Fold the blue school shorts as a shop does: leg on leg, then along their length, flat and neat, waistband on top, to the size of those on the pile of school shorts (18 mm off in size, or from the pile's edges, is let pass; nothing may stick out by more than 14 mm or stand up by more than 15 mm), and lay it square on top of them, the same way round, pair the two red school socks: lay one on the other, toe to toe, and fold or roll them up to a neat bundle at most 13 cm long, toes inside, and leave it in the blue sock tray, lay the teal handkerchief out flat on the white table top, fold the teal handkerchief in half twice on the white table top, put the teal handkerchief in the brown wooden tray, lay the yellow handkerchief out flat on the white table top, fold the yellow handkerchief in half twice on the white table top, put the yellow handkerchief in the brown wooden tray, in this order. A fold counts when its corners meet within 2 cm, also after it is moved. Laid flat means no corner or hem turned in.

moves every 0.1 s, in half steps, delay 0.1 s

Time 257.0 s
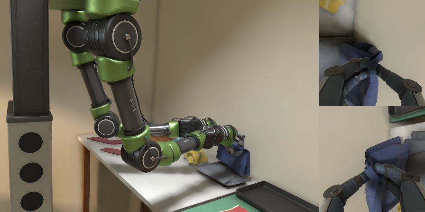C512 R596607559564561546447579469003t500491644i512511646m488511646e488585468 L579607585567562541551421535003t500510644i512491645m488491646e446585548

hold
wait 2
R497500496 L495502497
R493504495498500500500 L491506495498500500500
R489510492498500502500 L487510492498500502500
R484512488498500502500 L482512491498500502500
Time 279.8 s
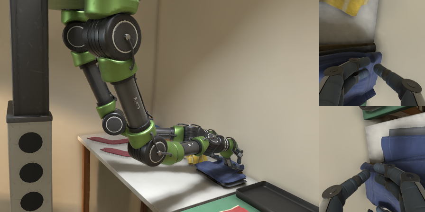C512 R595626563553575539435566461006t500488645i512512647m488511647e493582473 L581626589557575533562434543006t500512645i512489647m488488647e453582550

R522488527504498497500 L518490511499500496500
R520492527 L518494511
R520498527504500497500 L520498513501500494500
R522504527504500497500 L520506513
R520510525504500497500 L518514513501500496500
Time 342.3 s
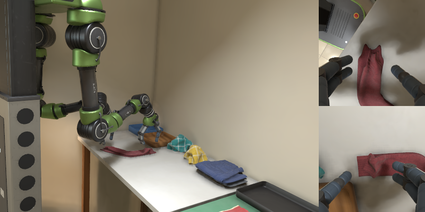C512 R492626625500600500417500445072t500455646i512544646m488544646e432589544 L432629628501600500541500591068t500543646i512458647m488458647e340590613

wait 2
R498498498
Rt500504500i500496500m500496500
R494500499t500512500i500488500m500488500
R490502498t500512500i500488500m500488500
R485504496t500512500i500488500m500488500
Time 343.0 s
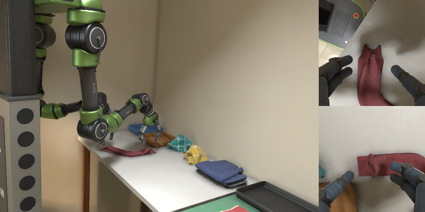C512 R491625625500600500417500445058t500462646i512537646m488537646e432589544 L432629628501600500541500591068t500543646i512458647m488458647e340590613

R481504495t500512500i500488500m500488500
R477506493t500512500i500488500m500488500
R477508493t500512500i500488500m500488500
R477510493t500511500i500488500m500488500
R479510493t500506498i500496499m500496499
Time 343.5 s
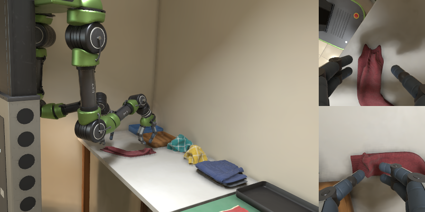C512 R487627624500600500417500445022t500480646i512519647m488519647e430590541 L432629628501600500541500591068t500543646i512458647m488458647e340590613

R479512493t500503500i500498500m500498500
R481514493t500504499i500498499m500497499
R481516493t500511496i500491497m500491497
R483518494t500501500i500499500m500499500
R485518494t500506498i500495499m500495499
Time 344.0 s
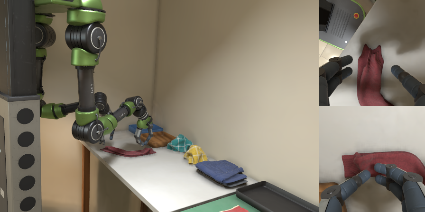C512 R483630622500600500417500445003t500491643i512511645m488511645e429590538 L432629628501600500541500591068t500543646i512458647m488458647e340590613

R487520494t500495503i500502502m500502502
R489520494t500502500i500499500m500499500
R491522493t500495502i500502501m500502501
R493522495
R495524497
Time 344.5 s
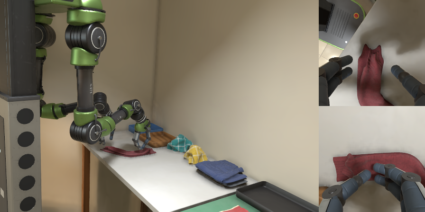C512 R481635621500600500417500445006t500489645i512511646m488511646e427590536 L432629628501600500541500591068t500543646i512458647m488458647e340590613

R498522500
R498522500
R500520500
R500514498
R500508498
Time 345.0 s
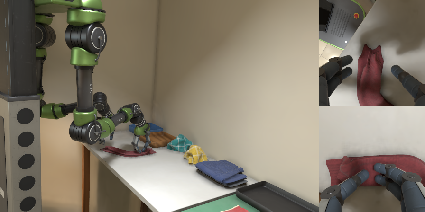C512 R481640621500600500417500445009t500486646i512512646m488512646e427590535 L432630628501600500541500591068t500543646i512458647m488458647e340590613

hold
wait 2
Rt500499500i500501501m500502501
R500500500t500489500i500510501m500511501
R502500502t500478499i500519500m500522500
R505500503t500468498i500530499m500533498
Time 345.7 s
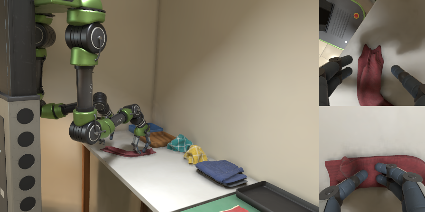C512 R481640621500600500417500445018t500481645i512517647m488517647e427590535 L432630628501600500541500591068t500543646i512458647m488458647e340590613

R507500503t500461496i500538497m500540496
R507500503t500464495i500536496m500537495
R507500505t500473496i500527496m500527495
R505498505t500486497i500512498m500507499
R505498505t500506503i500494502m500491503
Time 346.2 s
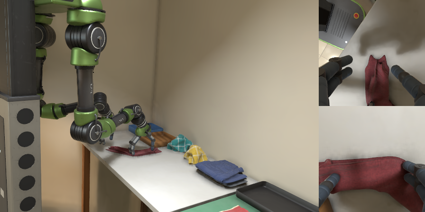C512 R482640622500600500417500445115t500433641i512563643m488566642e427590536 L432630628501600500541500591068t500543646i512458647m488458647e340590613

R505498503t500524505i500481504m500480505
R507500503t500533504i500475503m500476504
R507500503t500531500i500477501m500478501
R507500503t500521498i500483499m500483499
R505500503t500512498i500488499m500486499
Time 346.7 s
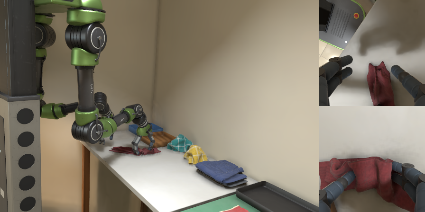C512 R484640623500600500417500445055t500466644i512538646m488539646e428590538 L432629628501600500541500591068t500543646i512458647m488458647e340590613

R505498503t500506499i500491499m500490499
R505498503t500503501i500494500
R507498503t500501501m500497500
R507498503m500498501
R507498503t500499501
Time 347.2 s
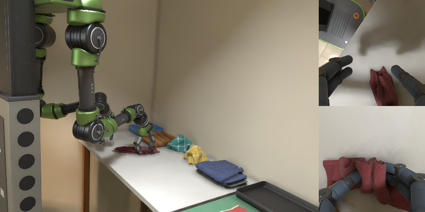C512 R485640624500600500417500445036t500474644i512527646m488528645e429590539 L432630628501600500541500591068t500543646i512458647m488458647e340590613

R505500503
R505500503
R505500503
R507500503
R507500503
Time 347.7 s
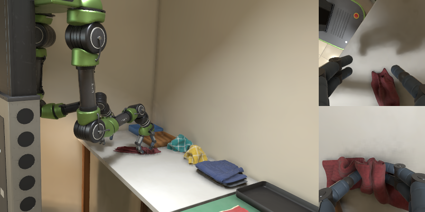C512 R487640625500600500417500445036t500474645i512526646m488527646e430590540 L432629628501600500541500591068t500543646i512458647m488458647e340590613

R507500505
R507498505t500499501i500500501
hold
R502500502
hold
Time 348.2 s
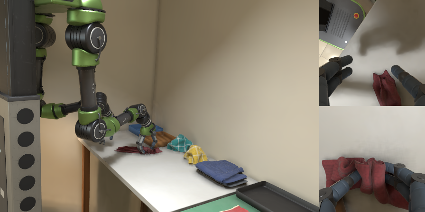C512 R488640626500600500417500445037t500473646i512526647m488527646e431590542 L432630628501600500541500591068t500543646i512458647m488458647e340590613

R500500500t500501500
hold
Ri500499500
hold
Rm500499500
R498498498
R498492498
R498484498
R500470498
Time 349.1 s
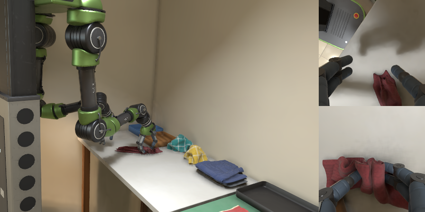C512 R488640626500600500417500445035t500474646i512526647m488526646e431590542 L432630628501600500541500591068t500543646i512458647m488458647e340590613

R502460498
R503454493
R506454487
R509456482t500496500i500503500m500503500
R511458480t500488500i500512500m500511500
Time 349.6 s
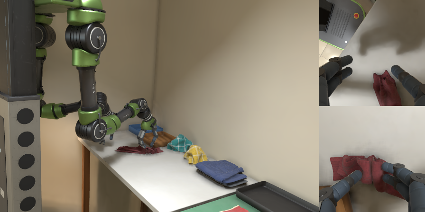C512 R489631625500600500417500445035t500474646i512526647m488526646e431590542 L432629628501600500541500591068t500543646i512458647m488458647e340590613

R509466482t500480500i500520500m500519500
R508474485t500480500i500520500m500520500
R503484491
Rm500507500
hold
